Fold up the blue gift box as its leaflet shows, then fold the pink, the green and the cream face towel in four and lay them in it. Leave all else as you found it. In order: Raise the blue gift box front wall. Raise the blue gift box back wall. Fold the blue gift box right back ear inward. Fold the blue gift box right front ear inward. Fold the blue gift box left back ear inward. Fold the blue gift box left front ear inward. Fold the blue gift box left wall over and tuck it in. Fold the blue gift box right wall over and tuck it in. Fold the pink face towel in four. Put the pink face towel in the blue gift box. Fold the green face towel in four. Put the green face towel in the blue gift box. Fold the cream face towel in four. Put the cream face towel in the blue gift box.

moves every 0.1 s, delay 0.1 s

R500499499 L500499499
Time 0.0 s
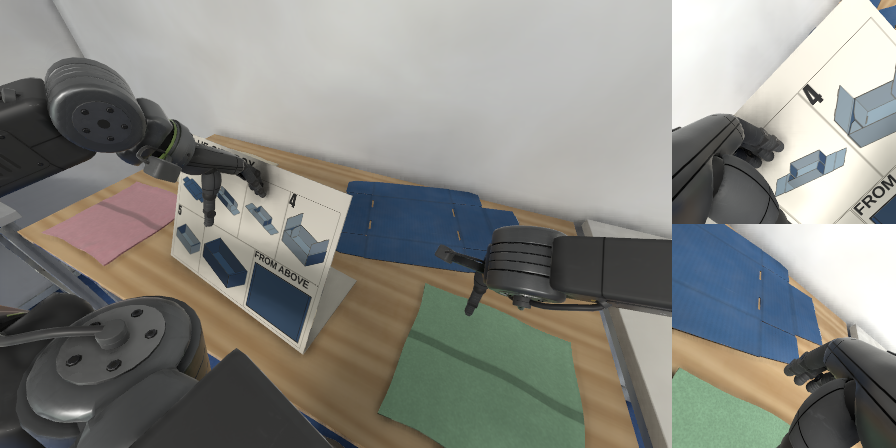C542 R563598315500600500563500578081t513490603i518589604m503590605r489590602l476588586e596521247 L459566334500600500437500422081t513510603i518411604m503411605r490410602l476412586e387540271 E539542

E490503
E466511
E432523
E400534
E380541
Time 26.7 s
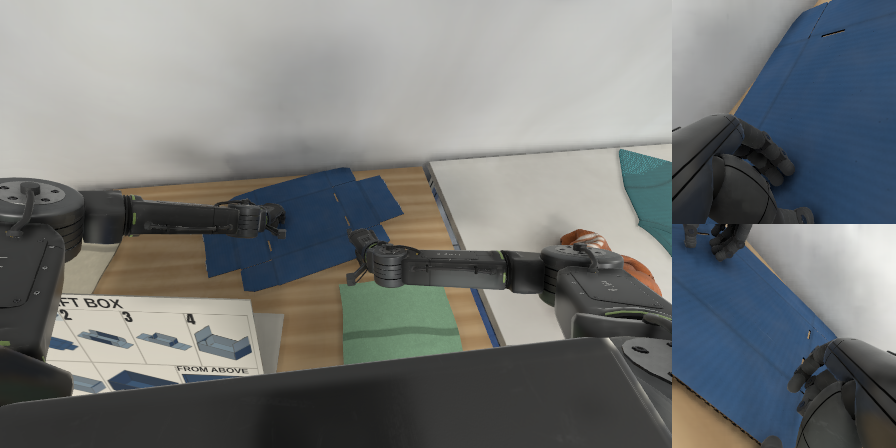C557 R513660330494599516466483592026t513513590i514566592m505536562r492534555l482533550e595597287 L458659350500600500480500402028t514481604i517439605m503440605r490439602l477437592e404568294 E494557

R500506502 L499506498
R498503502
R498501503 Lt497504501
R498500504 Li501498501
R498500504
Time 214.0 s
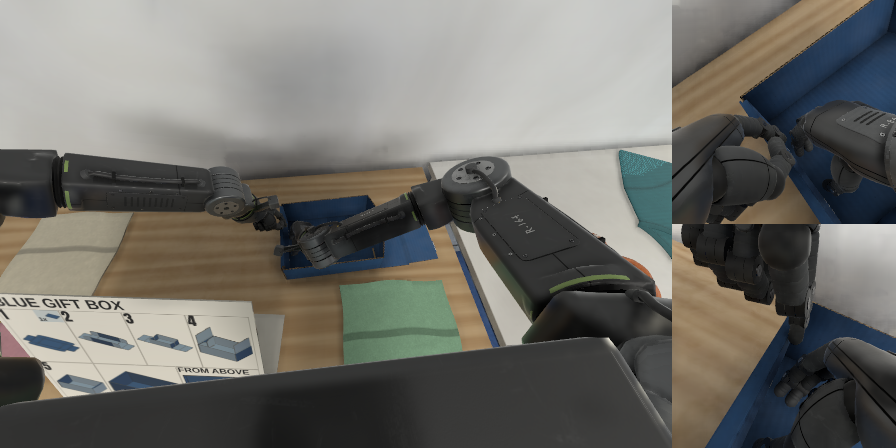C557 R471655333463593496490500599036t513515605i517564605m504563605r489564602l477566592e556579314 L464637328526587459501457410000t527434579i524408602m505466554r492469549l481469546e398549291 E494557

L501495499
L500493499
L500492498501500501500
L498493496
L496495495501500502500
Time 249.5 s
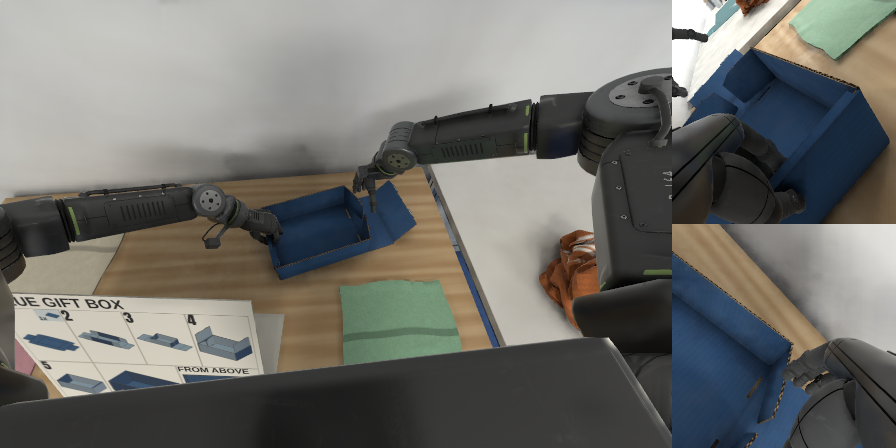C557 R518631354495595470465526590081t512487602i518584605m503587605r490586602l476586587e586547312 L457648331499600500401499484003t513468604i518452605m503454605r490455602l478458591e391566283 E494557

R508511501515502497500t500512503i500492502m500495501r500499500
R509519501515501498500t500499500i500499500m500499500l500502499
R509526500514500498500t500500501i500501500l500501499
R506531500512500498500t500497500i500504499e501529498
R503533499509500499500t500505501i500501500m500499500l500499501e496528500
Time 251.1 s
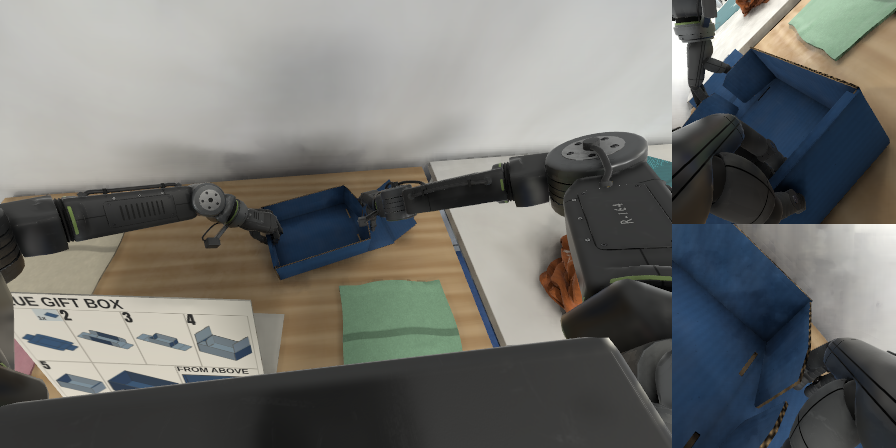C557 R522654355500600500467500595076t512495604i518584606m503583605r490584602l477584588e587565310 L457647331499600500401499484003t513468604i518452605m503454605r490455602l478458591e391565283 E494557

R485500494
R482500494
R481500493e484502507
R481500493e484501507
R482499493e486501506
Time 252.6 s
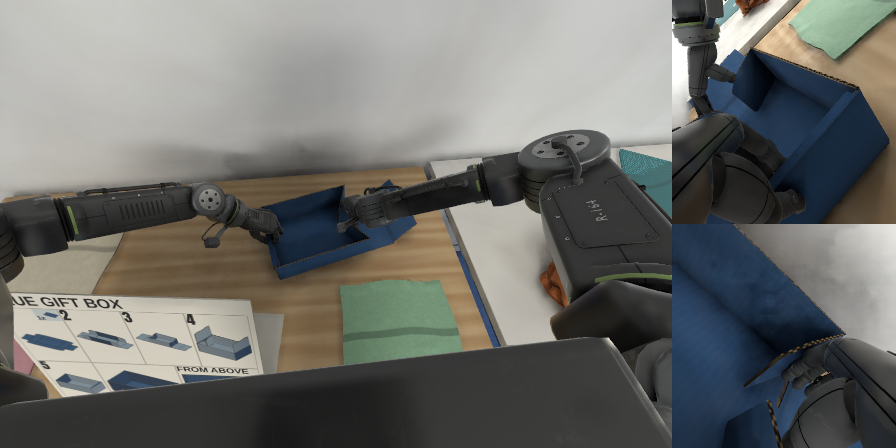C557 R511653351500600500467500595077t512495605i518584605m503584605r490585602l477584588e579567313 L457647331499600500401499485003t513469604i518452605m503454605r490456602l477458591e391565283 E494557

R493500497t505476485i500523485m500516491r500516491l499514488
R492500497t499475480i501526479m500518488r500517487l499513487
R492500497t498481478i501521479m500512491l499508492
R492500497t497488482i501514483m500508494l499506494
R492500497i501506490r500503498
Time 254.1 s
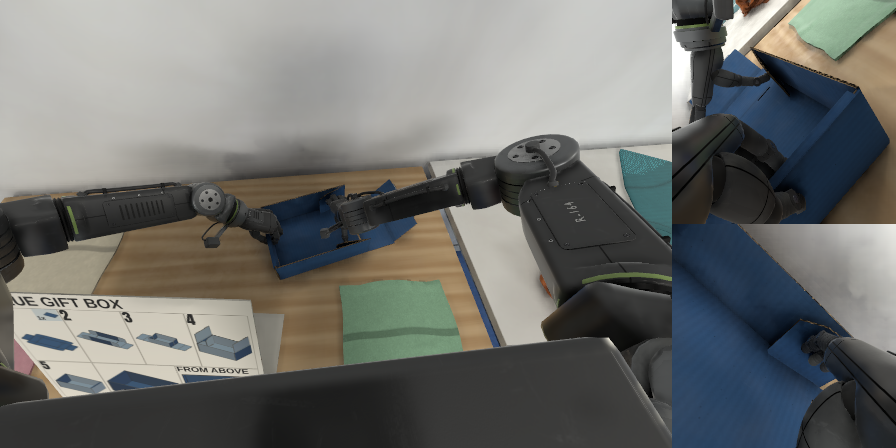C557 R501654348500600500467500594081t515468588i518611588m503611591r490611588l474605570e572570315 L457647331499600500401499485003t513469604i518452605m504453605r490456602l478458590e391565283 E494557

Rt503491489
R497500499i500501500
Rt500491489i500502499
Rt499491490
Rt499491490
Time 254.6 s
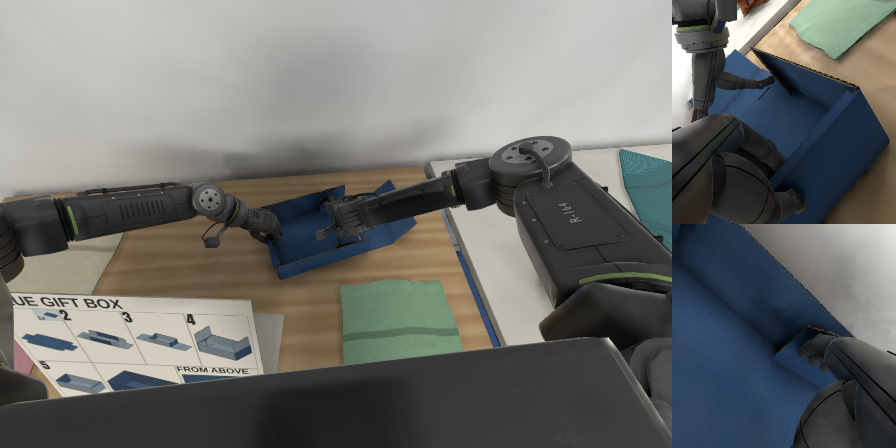C557 R499654347500600500467500595081t518468588i518609591m503610591r490611588l474605570e571570315 L457647331499600500401499485003t513469604i518452605m504453605r490456602l478458590e391565283 E494557

Rt498491490i500502499
Rt496497499i500498502m500497502r500497503l501497503
R505499501t496507507i500492507m500492507r500491507l502493508
R511499503t497512510i500487509m500488509r500487509l502489511e505495500
R516498505t498511509i500486509m500488509r500487509l501489510
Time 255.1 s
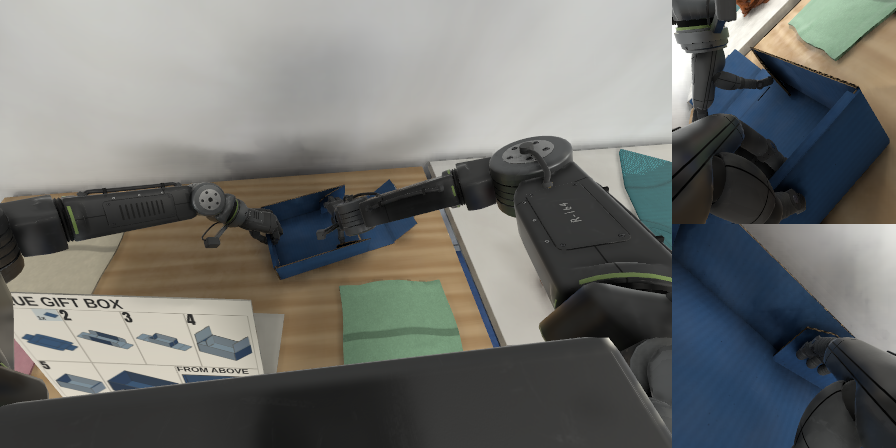C557 R500654348500600500467500595081t514471591i518605595m503606595r490606592l476599577e571570315 L457647331499600500401499485003t513469604i518452605m504453605r490456602l478458590e391565283 E494557

R519498506t499508506i500486508m500488508r500488508l500489508
R521497507t500504503i500489506m500488506r500489506l500491506
R523496507t500504502i500488503m500487503r500487503l500491505
R524495508t500505502m500488501r500488501
R525494508t500508503i500496500m500494500r500495500
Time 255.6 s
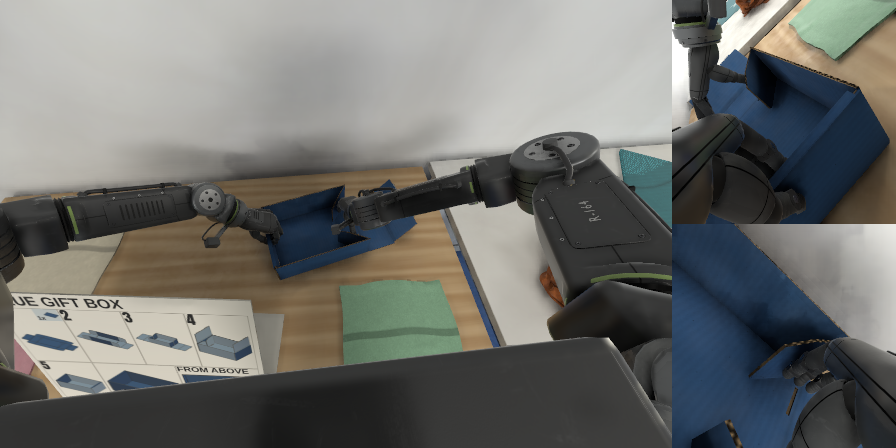C557 R508653351499600500467500594081t513484601i518583606m503586605r490586602l476584588e577568314 L457647331499600500401499485003t513469604i518452605m504453605r490456602l478458590e391565283 E494557

R525490508t500510504i500499500m500496501r500497500e517486496
R525487508t500510503m500498500
R524482508t500506501i500495500m500497500 Lm500504498r500503499l500502499
R522478507t501522503i500486501m500492500
R521477507497500500500t500503500i500499500m500500501
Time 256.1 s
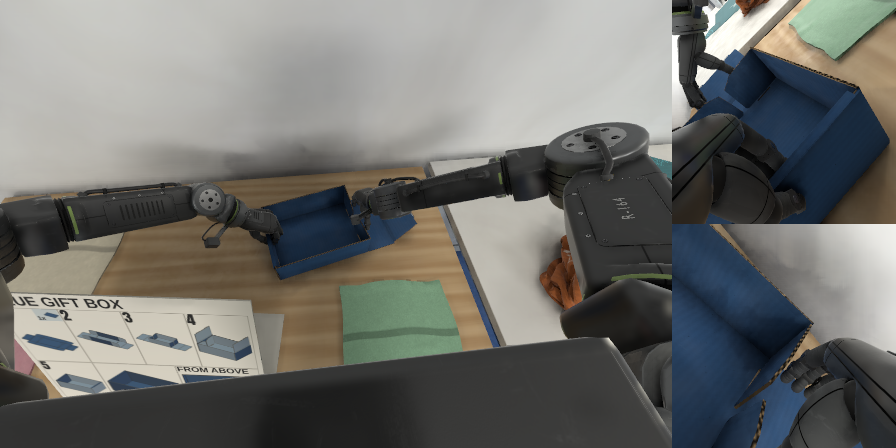C557 R518649354499600500467500594072t513496605i518580605m503580605r490581602l476582589e585562311 L457647331499600500401499485003t513469604i518452605m504453605r490456602l478458590e391565283 E494557

R520479507494500500500t500499499i500505500m500502500
R519481508491500501500i500508499
R517482508489499502500t500496499e509484496 Lr501504498
R517484507488499502500e511488494
R516485506488499502500e510494494
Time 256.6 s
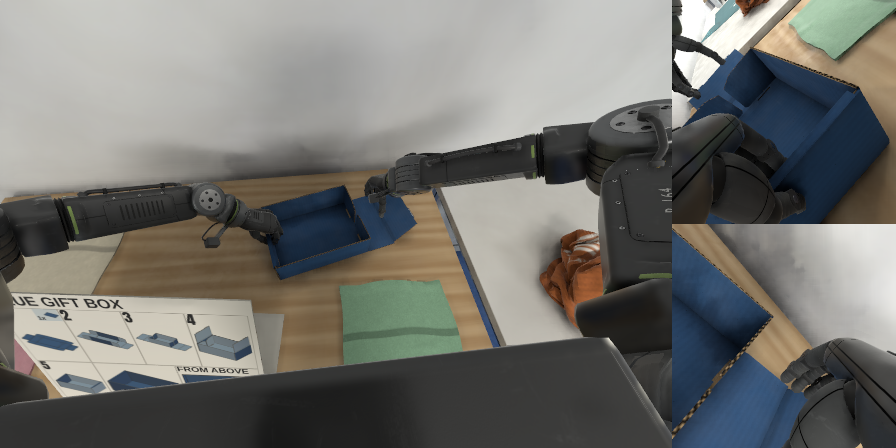C557 R527640357498599489467509594070t513498604i518580605m503580605r490581602l476582589e591553309 L457647331499600500401499485003t513469604i518452605m504453605r490456602l477458590e391565283 E494557

R516486507488499502500
R515488507488499503500
R516491507488499503500
R517493507488499503500
R518495507488499502500
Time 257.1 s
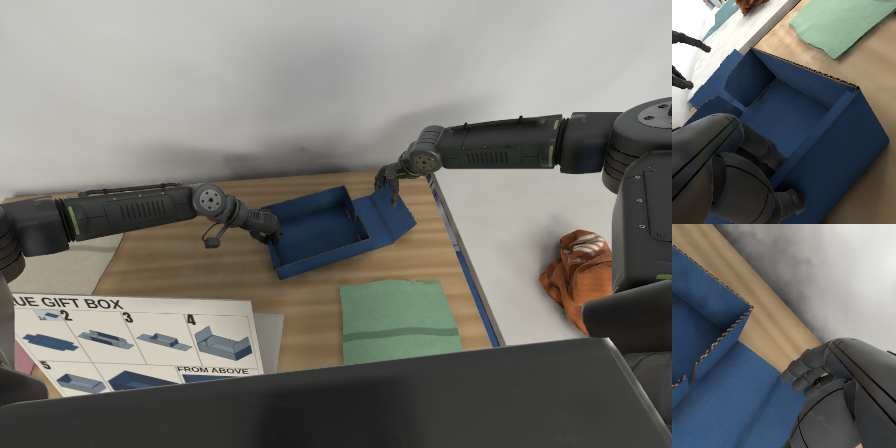C557 R534635360495596472465525590070t513498604i518580605m503580605r490581602l476582589e594551307 L457647331499600500401499485003t513469604i518452605m504453605r490456602l477458590e391565283 E494557

R518496507488498501500
R519497507488497501500
R519498507488497501500 Lt498466481m500504499r500503498l502502499
R519498507489497502500
R519499507489497501500
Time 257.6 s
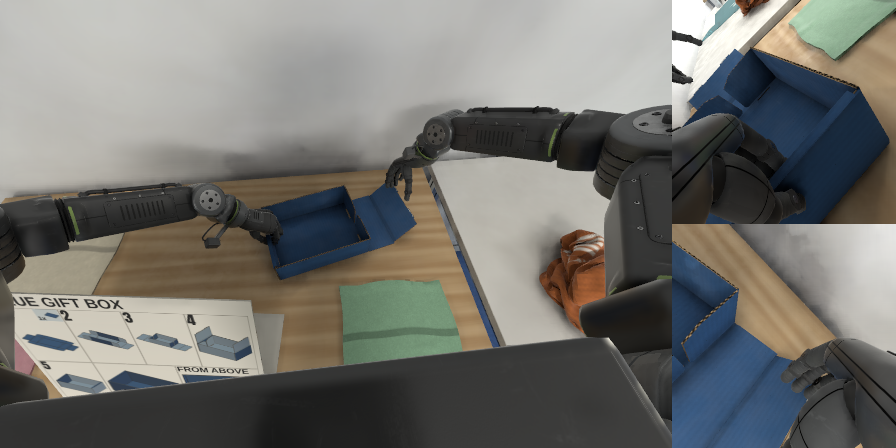C557 R542633362494589455461540583070t513498604i518580605m503580605r490581602l476582589e594553307 L457647331499600500401499485003t513469604i518452605m504453605r490456602l478458590e391565283 E494557

R519498507490498501500
R518499507490498501500
R517499507491498501500
R517500506492498501500
R516500506492498501500e483506507
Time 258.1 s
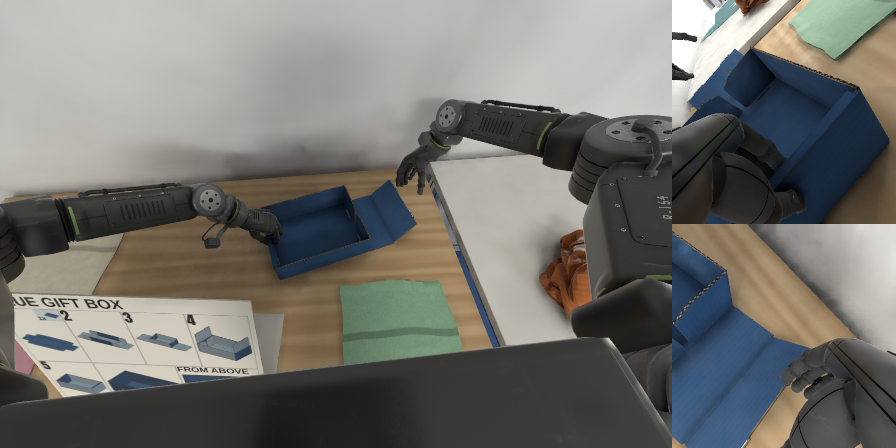C557 R550633365494581442457551575070t513498604i518580605m503580605r490581602l476582589e590558309 L457647331499600499401499484003t513469604i518452605m504453605r490456601l478458590e391565283 E494557

R515500505493498501500e482506509
R513499505493498500500
R512499504494498500500
hold
hold
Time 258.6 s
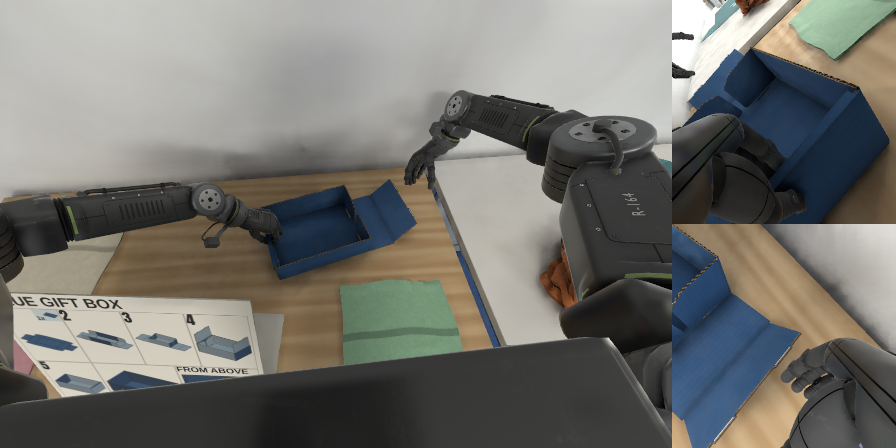C557 R557632367494574433455557568070t513498604i518580605m503580605r490581602l476582589e584560312 L457647331499600499401499485003t513469604i518452605m504453605r490456601l478458590e391565283 E494557

hold
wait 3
Rt504502501i500503500m500501500l501499501
Rt525516500i501510498m500508500r500503500
Rt545539490i503527488m500522498r499510498l498504498
Rt545560474i504533480m500534492r497528490l495511494
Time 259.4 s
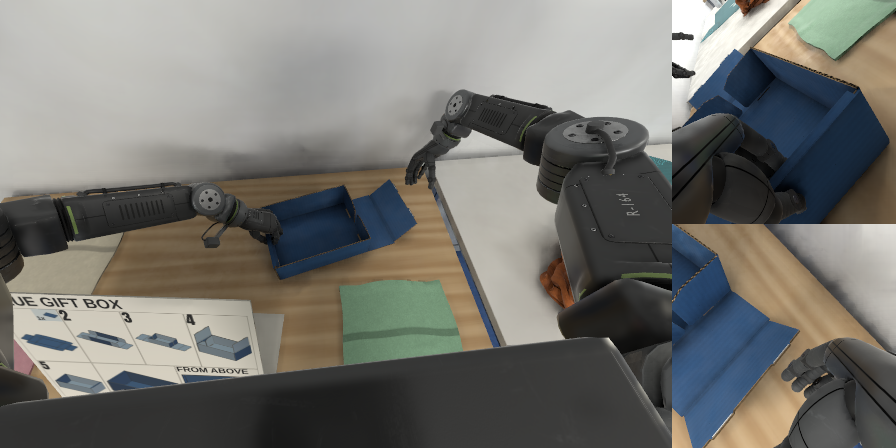C557 R557632367495574433455558568070t519501605i518584605m503582605r490582602l477581589e582561313 L457647331499600499401499485003t513469604i518452605m504453605r490456601l478458590e391565283 E494557

Rt519569462i504526482m501537483r496534483l491517488 Lt499466480m500505498r500502499
Rt491557465m501526483r497524486l491519484
Rt481533480i501507493r498511491l494514486
Rt488511495i500502498m500503497l497510489
Rt496498505i501495505m500479514r500493506l499501499
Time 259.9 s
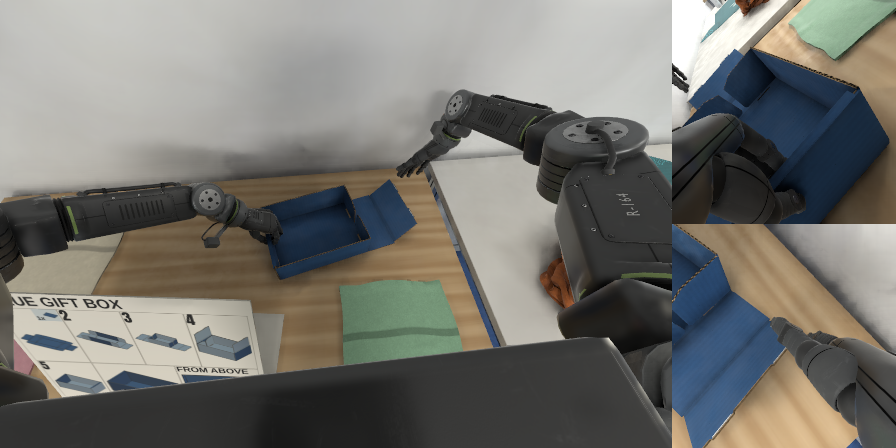C557 R557632367495574433455558568026t554583564i522618584m504626588r486617586l468599576e582561313 L457647331499600499401499485003t513469604i518452605m504453605r490455601l478458590e391565283 E494557

Rt494491511i502484513m500432515r502457516l501483512
Rt487486513i502480515m500411482r505421496l509445512
Rt479484510i501484511m501431451r506425462l514431483
Rt484489506i501491505r501457449l512449461
Ri500493504r500489467l507481462
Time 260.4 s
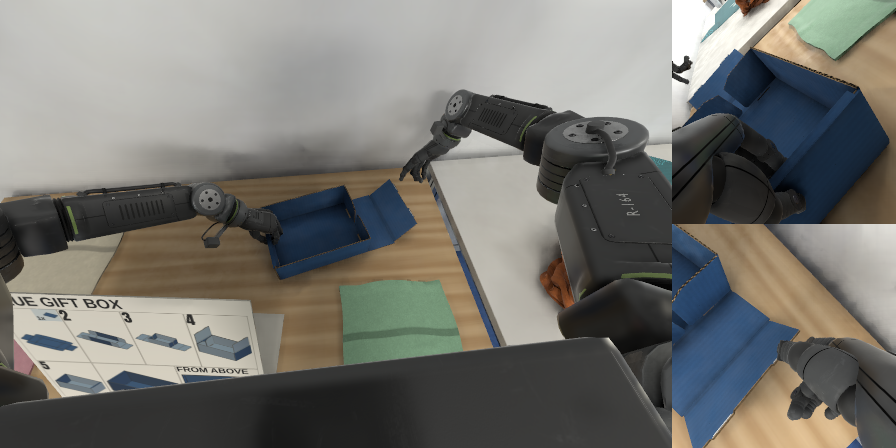C557 R557632367495574433455558568000t537573577i524600598m504537578r491542585l474550585e582561313 L457647331499600499401499485003t513469604i518452605m504453605r490455601l478458590e391565283 E494557

Rt498498501i500494503m500501494l503499482
Rt500498501m500501498r500500496l501501494
R500501499t500498500
R500504499
R500508500
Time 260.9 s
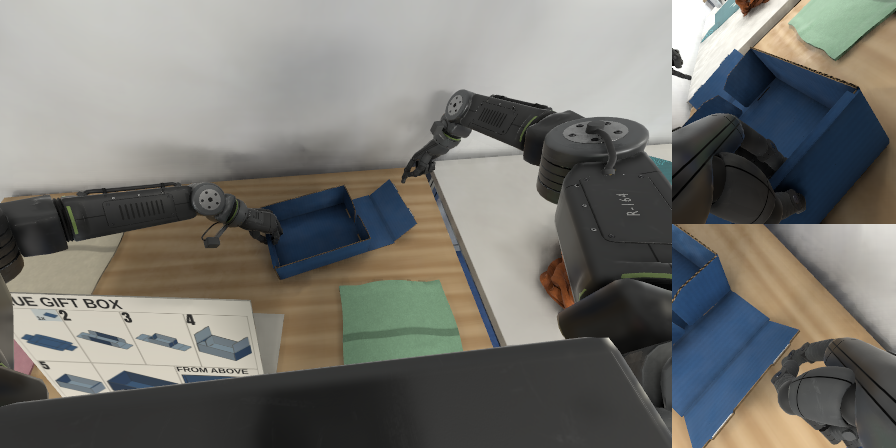C557 R557632367495574433455558568000t528566580i524592602m505534554r491531550l482531546e582561313 L457647331499600499401499485003t513469604i518452605m504453605r490455601l478458590e391565283 E494557

R499510500
R499511500
R499513499499500500500
R499514499
R498514500
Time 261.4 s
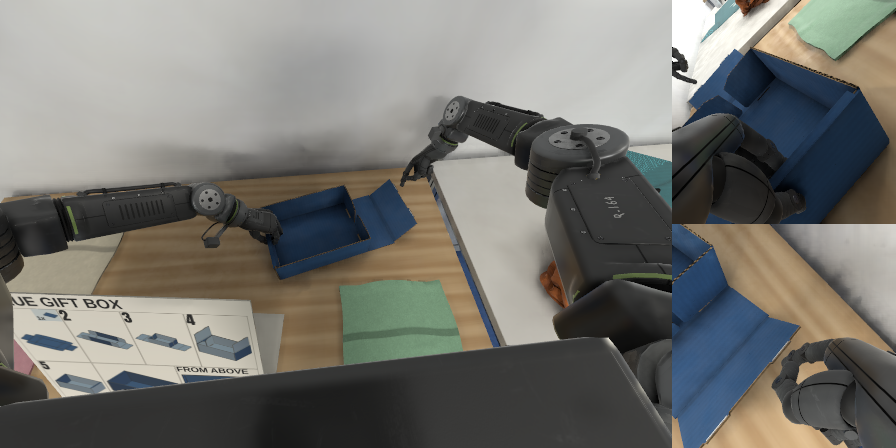C557 R557636368495574433455558568000t528565580i524592602m505534554r491531550l482532546e580565313 L457647331499600499401499485003t513469604i518452605m504453605r490455601l478458590e391565283 E494557

R494513499
R489509497500499499500
R486506495
R484503495
R482502494500500500500
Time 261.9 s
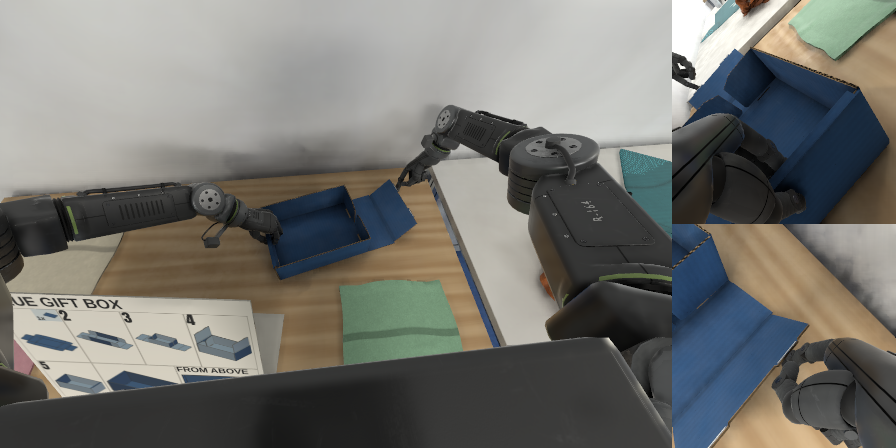C557 R554641367495573432454559566000t528565580i524592602m505534554r491531550l482532546e576568314 L457647331499600499401499485003t513469604i518452605m504453605r490455601l478458590e391565283 E494557

R481503494i500501499
R481505494
R482507494
R483510493e494502500
R484515493501500500500t500501500e495503500
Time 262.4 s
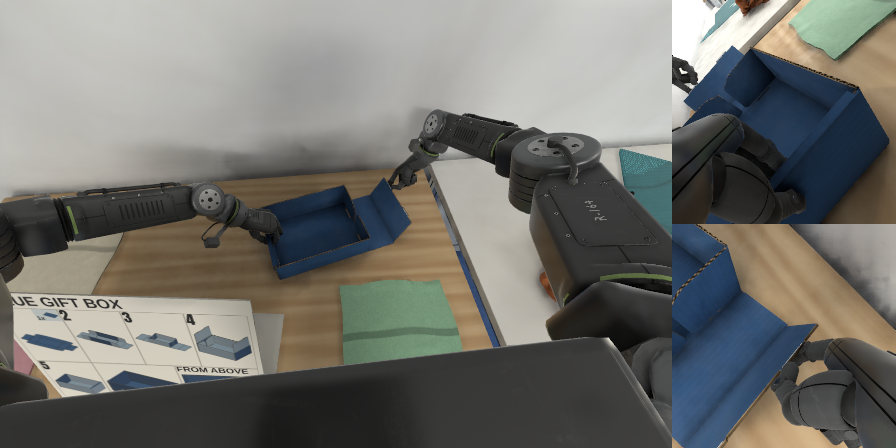C557 R547643366495573432454559567000t528564579i524593602m505534554r491531550l482532546e576568314 L457647331499600500401499485003t513469604i518452605m504453605r490455601l478458590e391565284 E494557

R484513492501500500500t500502502i500499500
R485507492501500500500t499502503 Ll500501500
R486499492500500499500t499501508i501499501
R486494494t499501509i502498501
R487488495499500498500
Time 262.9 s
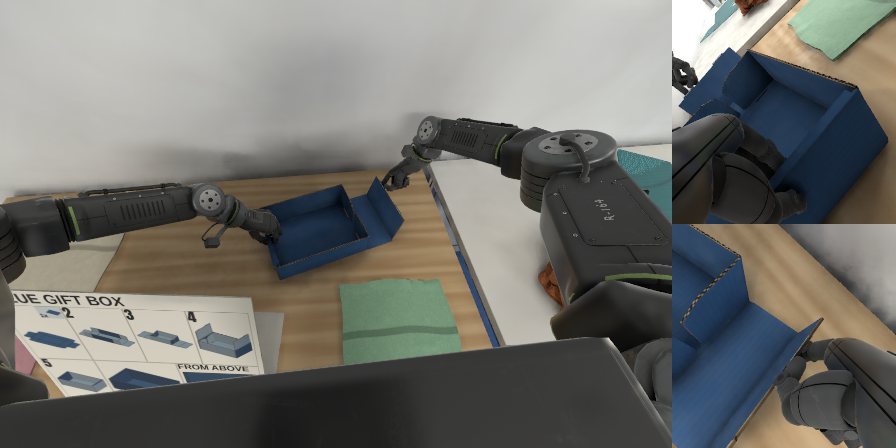C557 R541644365492577436454554571000t527566574i522593601m505534554r491531550l482532546e579566315 L456647332499600500401499484003t513469604i518452605m504454605r490456601l478459590e391566285 E494557

R487482494t500500501i503500500 Lt505463477i499521490m500509495r500503499l500498501
R486481492501500500500
R485483493502500500500t501499499
R484486494502501500500
R484488493502501500500
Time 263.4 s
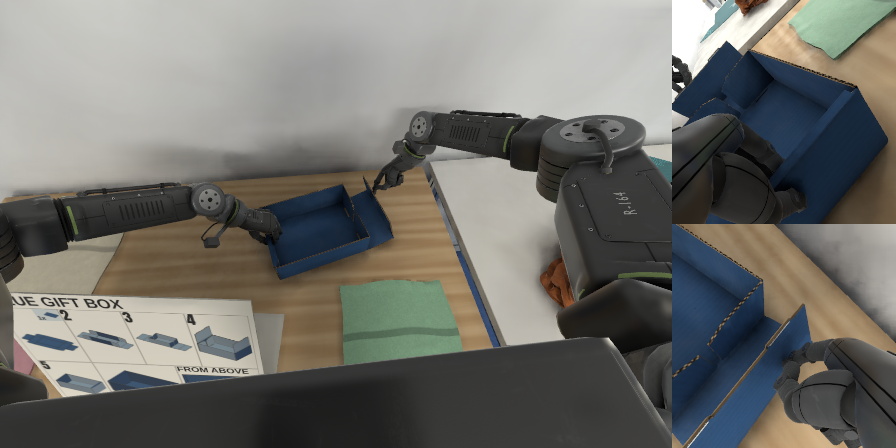C557 R535638361493577437456554571000t527566580i523592602m505534554r491531550l482532546e582560313 L457647331499600500401499485003t514468604i516452605m503454605r489456601l478457591e391565283 E494557

R483489493i503501500
R483490493501500500500e497491502
R483491494501500500500e495491503
R483493494501500500500i502502499e494491503
R483494494501500500500i501502499
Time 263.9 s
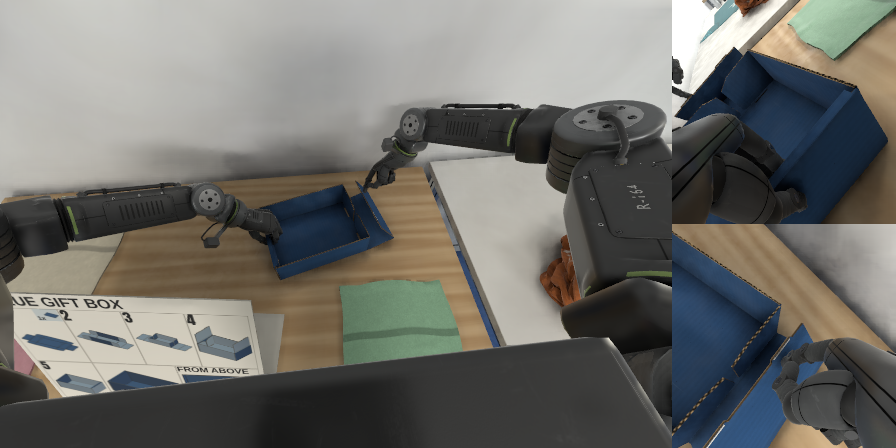C557 R528633359493579439457553573000t528565580i525592602m505534554r491531550l482532546e582556313 L457647331499600499401499485003t514468604i516452605m503454605r489456601l478457591e391565283 E494557

R483496493501500500500
R484498493501500500500i499499500 Lt503464477i500522489r501504498
R485500494501500500500i498498500
R486500495
R486500495501500500500i499500500
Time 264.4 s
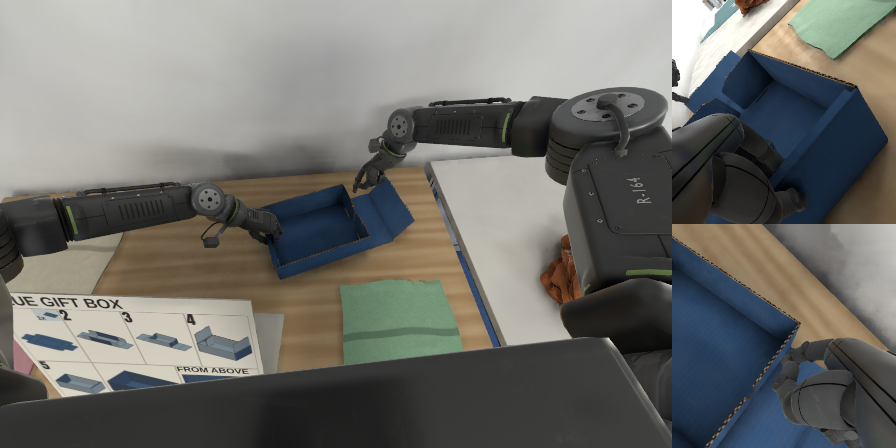C557 R521631356493580440457552574000t528565580i525593602m505534554r491531550l482532546e580553315 L457647331499600500401499485003t514468604i517452605m503454605r490456601l478457591e391565283 E494557

R487500495
R488501495
R490503496
R491504497
R493504498
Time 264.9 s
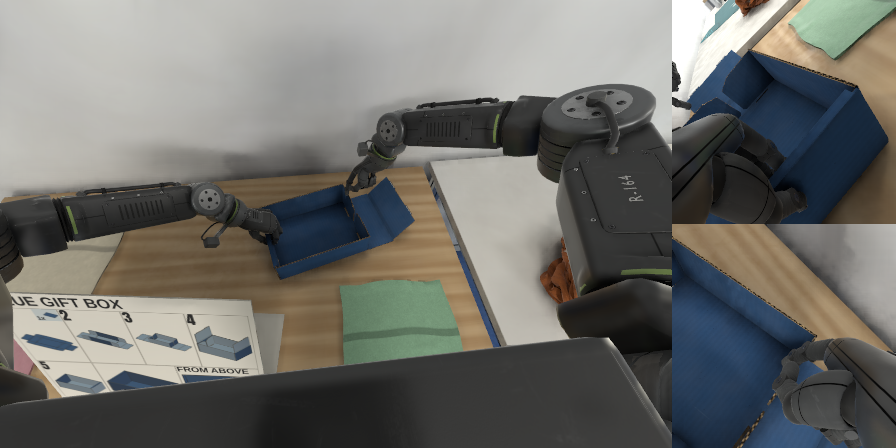C557 R516632355493580441457551575000t528565580i524593602m505534554r491531550l482532546e578553315 L457647331499600500401499485003t515468604i518452605m503454605r490456601l478457591e391565283 E494557

hold
Lt502464478
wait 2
R504497500 L501503499t500480491i499512495m501504498r500502499
R508495501 L501501499t501500500i500501500m500501500r500501500
R512492503 L501500499t500501500i500499500m500499500r500499500l500499500
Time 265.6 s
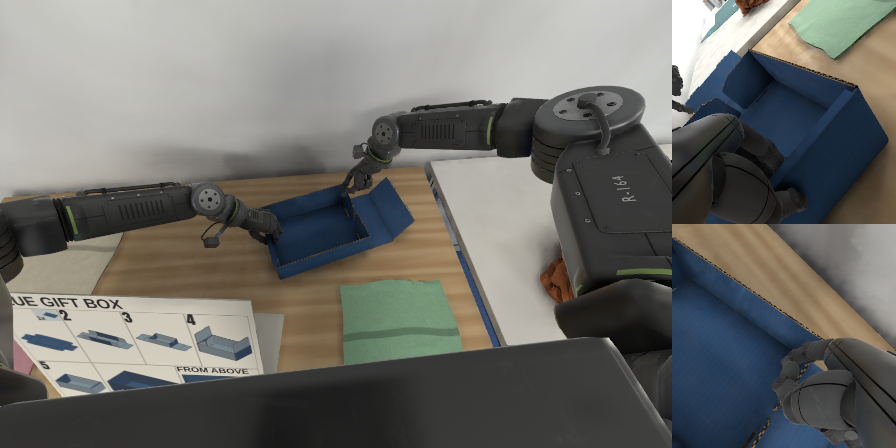C557 R514633354493580441457551575000t528565580i524593602m505534554r491531550l482532546e577554316 L457647331499600500401499485003t514468604i518452605m503454605r490456601l478457591e391565283 E494557

R514492503 L501499499t500501500i500498500m500498500r500498500l500498500
R516492504499500500500 L501497498t500500499i500497500m500497500r500497500l500497500
R517492504 L501495498t500501499i500497500m500497500r500496500l500496500
R520494505498500500500e506498497 L500493499t499508499i500491499m500492500r500491500l499491500
R521496505498499500500 L500491499t498514500i500488500m500487500r500487501l498484501
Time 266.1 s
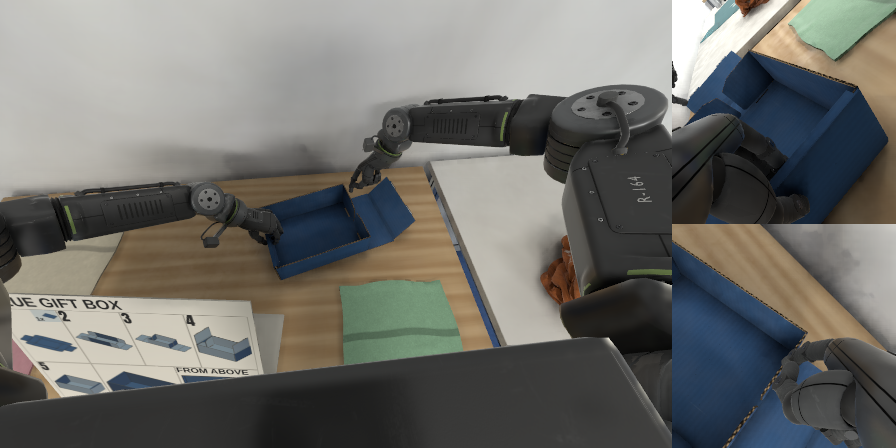C557 R520630356493580440457551574000t528565580i524593602m505534554r491531550l482532546e580552314 L457646331499600499401499485009t515472604i518448606m503451605r490453601l478454591e391565282 E494557

R522498506 L500488499500497500500m500487501r500489501l499487501
R523499506498499500500 L501486499500493500500r500489501l500489500e497486500
R524499506498499499500 L501483500500490500500l500493500
R525499507498499499500 L501482500500488501500r500496500
R526499507498499499500 L501483500500486501500
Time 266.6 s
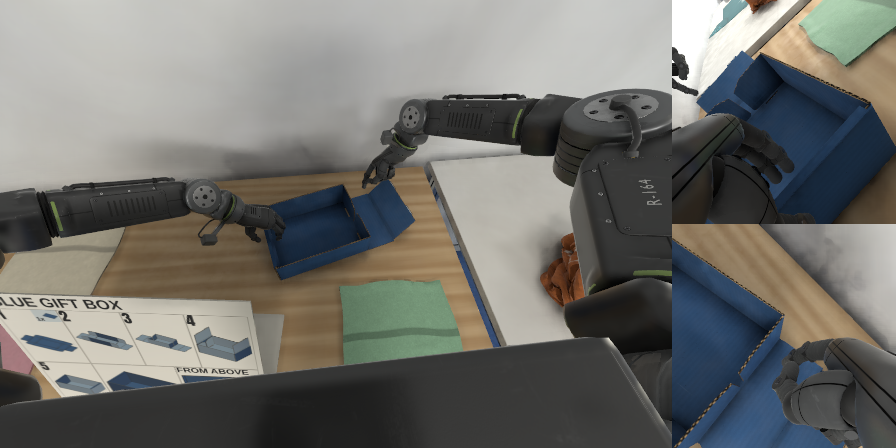C557 R528629358493578438456553572000t528565580i524593602m505534554r491531550l482532546e583553313 L457642331499600499402499480035t513485604i518437605m503437606r490438602l477438592e390560282 E494557

R526499507497499500500 L502485501500485501500
R526499507 L505488503500484501500
R526499508498499500500 L508491506499483502500
R526501507498499500500e498505499 L514494510498482503500e511494513
R526502507e495505503 L518495513498481503500
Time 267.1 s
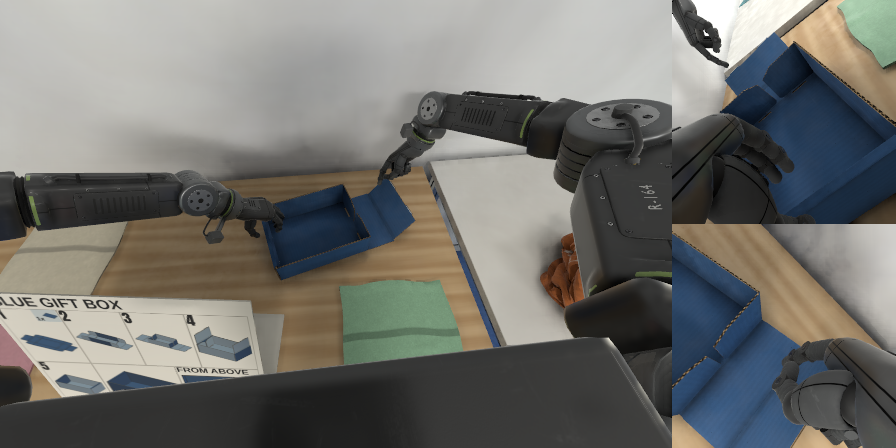C557 R540629362495576435456556570000t528565580i524593602m505534554r491531550l482532546e585555312 L458636332497600499410497457037t513486604i518436606m503436606r490436602l477434592e390552283 E494557

R525503507498500500500 L522497516498481503500
R525504507 L524497518498481503500
R524506507498499500500 L524499518498480502500
R522509506 L522501518498480502500
R518512504 L521506517498481502500
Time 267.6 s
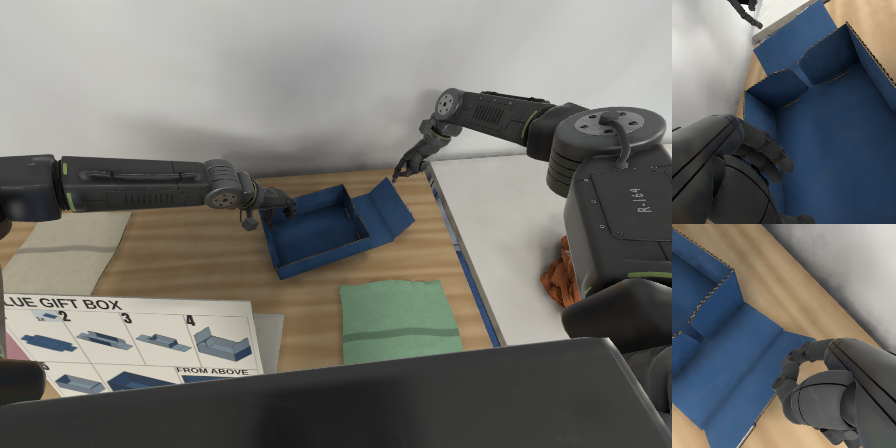C557 R551630366494574433455558568000t528565580i524593602m505534554r491531550l482532546e583558312 L467635339494600493425491434037t513486604i518436606m503436606r490436602l477434592e397553290 E494557

R513516502499500499500 L520511516498482503500
R508518501 L518515514498483503500
R505519500 L516517512498484502500
R502518499 L513522509498486501500
R501517499 L510526506499489501500e523518510
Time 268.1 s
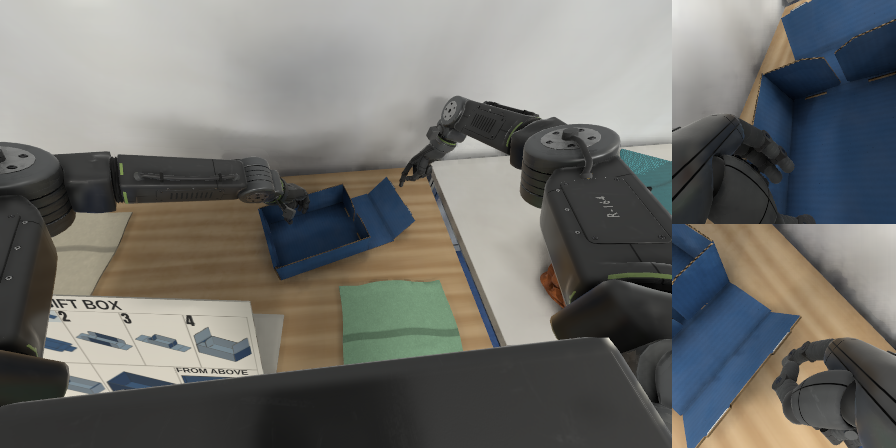C557 R556636367495573432455559566000t528565580i524593602m505534554r491531550l482532546e578565313 L474638345492599488444486419037t513486604i518436606m503436606r490436602l477434592e407559297 E494557

R500515499 L507529504500492501500
R500513498 L504527502501494500500
R499508498 L502519500
R499503497 L501509499
hold
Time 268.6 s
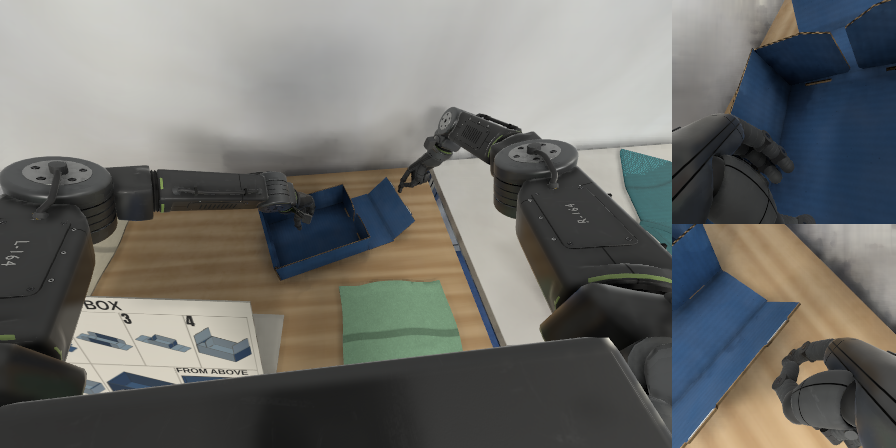C557 R557644368495573432455559567000t528565580i524593602m505534554r491531550l482532546e571571314 L478650348493599486457484411037t513486604i518436606m503436606r490436602l477434592e414566299 E494557

L500499499500500500500
hold
hold
hold
hold
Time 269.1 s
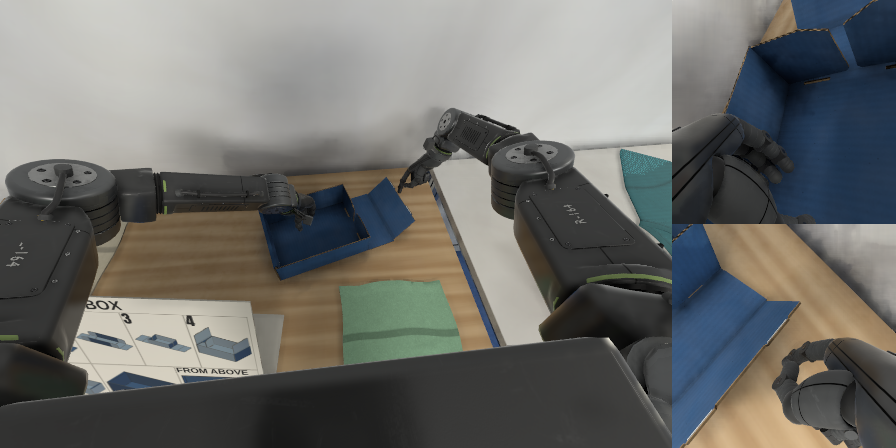C557 R557644368495573432455559567000t528565580i524593602m505534554r491531550l482532546e571572314 L478651348493599486457484411037t513486604i518436606m503436606r490436602l477434592e414567300 E494557

R498499497 L500505496
R497500497501499501500 L501510493
R496500497 L502514492
R495500497 L502515493
R494500497501499500500 L502514494
R493501497502499500500 L501512496
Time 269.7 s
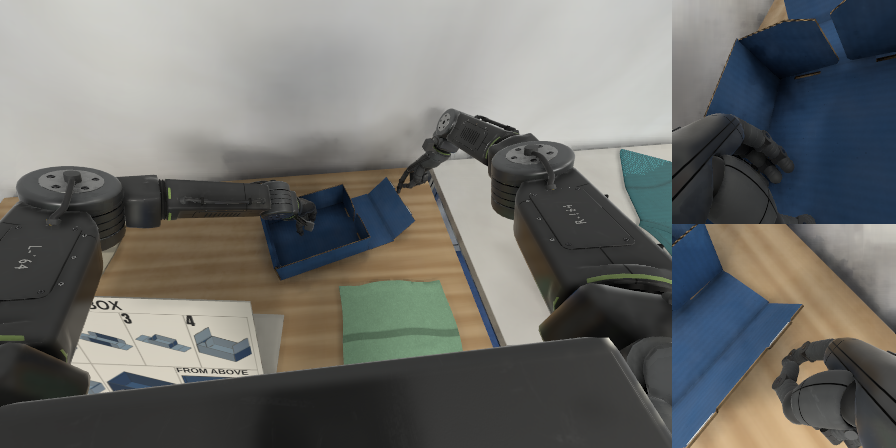C557 R556645368495573432454559567000t528565580i524593602m505534554r491531550l482532546e571572314 L479655347493599486457484411037t513486604i518436606m503436606r490436602l477434592e415570299 E494557

R494501497 L500509497
R494501497 L500506499
R495500498501500501500 L500505499m501500500
R495500498 L499506498m501499500
R494500498
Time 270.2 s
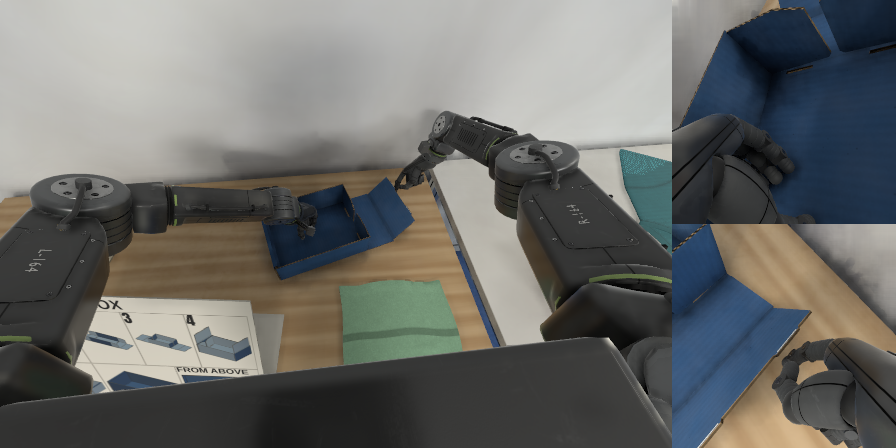C557 R554646368496575433453557567000t528565580i524593602m505534554r491531550l482532546e572571314 L479658347494599486457485411035t513486604i518438605m503437605r490436602l477434592e416573299 E494557

R493500497
R491499496 Li500497500m500498500
R490499495
R488499495 Li500496501m500497501
R487499494t500501499
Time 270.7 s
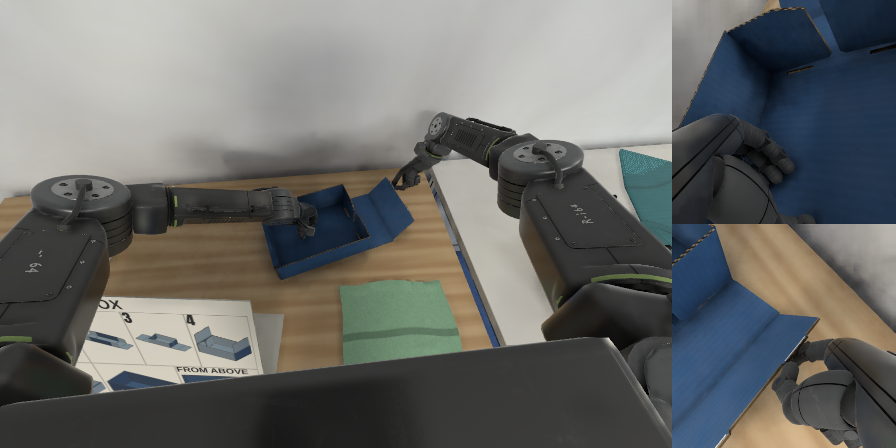C557 R551646367495575434453557567000t528565580i524593602m505534554r491531550l482532546e573571314 L479659347494599487457486411035t513486604i518438604m504437604r490436602l477434592e415573299 E494557

R486500494
R485502494 L499505498i500496501
R484504494t500503499 Li500496501
R484507494500499499500t500503500e497498502
R486510494500499499500t500503501 Lm500497501
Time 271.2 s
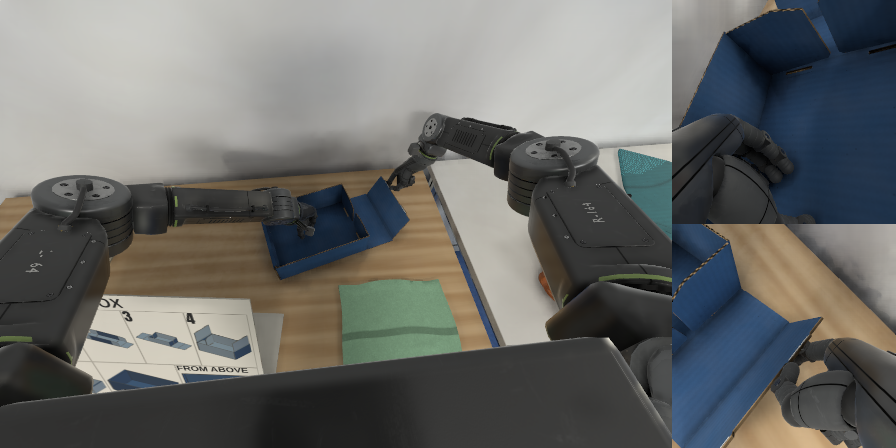C557 R546645367494576435453555568000t527564578i524593602m505534554r491531550l482532546e575569315 L479659347494599487457486411035t513486604i517438605m504437605r490436602l477434592e415573300 E494557

R488513494t500503502 Li501494501
R490511494 Li502493501
R491509495498499498500t500502505 Li502492501m500496501
R492507496t500499510i500499501 Li502491501
Rt500500509
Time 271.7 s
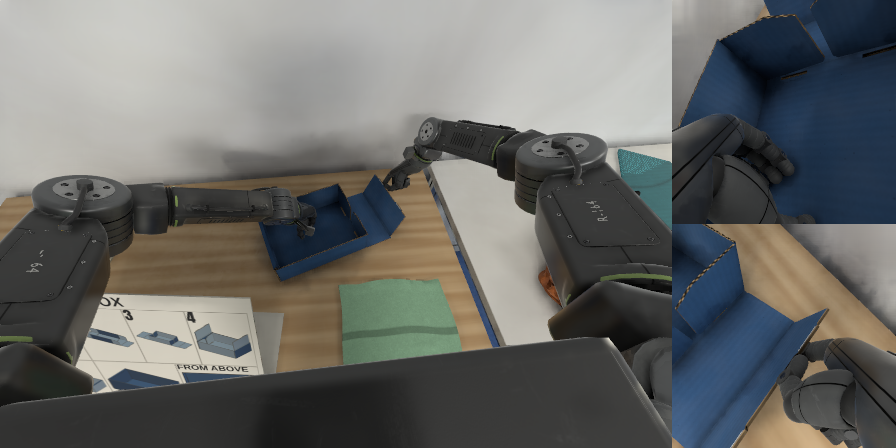C557 R543645366492578437452552571000t527568571i524593602m505534554r491531550l482532546e577568315 L478659348493599487457485411035t513486604i517439605m503437605r490436602l477434592e415573301 E494557

Rt500498512 Li502490501m500495501
Ri500500499
Rt500497512i500501500 Li502490501
R496509497t500496513i500501500 Li502490501
Rt500495514 Li502489501
Rt500495515i500499500
R497506498495498497500t500494515
